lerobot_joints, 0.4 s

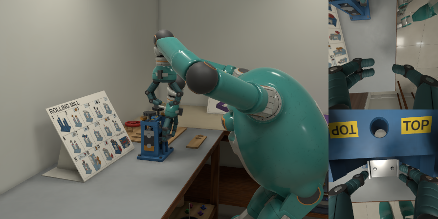R joints 126 47 -87 120 -88 81 24, 415 -28 895, 17 -4 -98, -26 -97 0, 68, tips 0 -42 145, 12 43 147, -12 43 147. L joints 125 79 -63 114 -62 107 -133, 410 211 1076, 0 1 -100, -93 36 1, 34, tips 0 26 130, 12 -25 130, -12 -25 130. Torso joints 393. Base. Camera 313 1592 1369, 7 -97 -22, -100 -7 -1
{"right_j1.pos": 126.3, "right_j2.pos": 47.0, "right_j3.pos": -87.1, "right_j4.pos": 119.5, "right_j5.pos": -88.1, "right_j6.pos": 81.0, "right_j7.pos": 24.4, "right_grip.pos": 54, "right_thumb_x.pos": 0.0, "right_thumb_y.pos": -42.2, "right_thumb_z.pos": 145.3, "right_index_x.pos": 11.5, "right_index_y.pos": 43.0, "right_index_z.pos": 146.6, "right_middle_x.pos": -11.5, "right_middle_y.pos": 43.0, "right_middle_z.pos": 146.8, "left_j1.pos": 125.2, "left_j2.pos": 79.4, "left_j3.pos": -62.7, "left_j4.pos": 113.6, "left_j5.pos": -61.5, "left_j6.pos": 107.0, "left_j7.pos": -132.5, "left_grip.pos": 27, "left_thumb_x.pos": 0.0, "left_thumb_y.pos": 26.3, "left_thumb_z.pos": 129.6, "left_index_x.pos": 11.5, "left_index_y.pos": -24.9, "left_index_z.pos": 130.3, "left_middle_x.pos": -11.5, "left_middle_y.pos": -24.8, "left_middle_z.pos": 130.1, "t1.pos": 393.1, "forward.pos": 0.0, "left.pos": 0.0, "turn_left.pos": 0.0}

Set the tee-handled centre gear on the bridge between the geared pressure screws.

{"right_j1.pos": 126.7, "right_j2.pos": 47.2, "right_j3.pos": -86.6, "right_j4.pos": 119.6, "right_j5.pos": -87.4, "right_j6.pos": 81.5, "right_j7.pos": 24.4, "right_grip.pos": 61, "right_thumb_x.pos": 0.0, "right_thumb_y.pos": -47.7, "right_thumb_z.pos": 145.3, "right_index_x.pos": 11.5, "right_index_y.pos": 46.3, "right_index_z.pos": 146.6, "right_middle_x.pos": -11.5, "right_middle_y.pos": 46.7, "right_middle_z.pos": 146.8, "left_j1.pos": 125.2, "left_j2.pos": 79.4, "left_j3.pos": -62.7, "left_j4.pos": 113.6, "left_j5.pos": -61.5, "left_j6.pos": 107.0, "left_j7.pos": -132.5, "left_grip.pos": 27, "left_thumb_x.pos": 0.0, "left_thumb_y.pos": 26.2, "left_thumb_z.pos": 129.6, "left_index_x.pos": 11.5, "left_index_y.pos": -25.3, "left_index_z.pos": 130.2, "left_middle_x.pos": -11.5, "left_middle_y.pos": -25.0, "left_middle_z.pos": 130.1, "t1.pos": 393.1, "forward.pos": -0.2, "left.pos": 0.0, "turn_left.pos": 0.0}
